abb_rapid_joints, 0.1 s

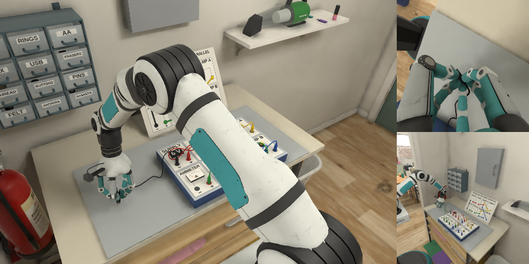R joints -12 55 81 12 58 29, 602 157 60, -27 12 -96, 87 -40 -29, 16, tips 0 -26 132, 10 -4 140, 7 9 148, -7 9 149, -12 -4 141. Torso joints 729. Base. Camera -35 255 811, 66 -41 -63, -52 -85 1
MoveAbsJ [-11.7,54.9,81.1,11.6,58.4,28.9], vmax, fine, tool0;
g_MoveTo 16.3;
Set_thumb [0.0,-25.7,132.5];
Set_index [9.9,-3.5,140.0];
Set_middle [7.2,8.9,148.5];
Set_ring [-7.2,8.8,148.9];
Set_little [-11.6,-3.6,141.2];
Set_torso [728.6];
Set_base [0.0,0.0,0.0];

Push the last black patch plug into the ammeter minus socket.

g_MoveTo 0.3;
Set_thumb [0.0,-25.6,132.5];
Set_index [-0.2,0.4,132.7];
Set_middle [0.2,-0.2,142.7];
Set_ring [0.4,-0.3,143.3];
Set_little [-2.9,-0.7,135.4];
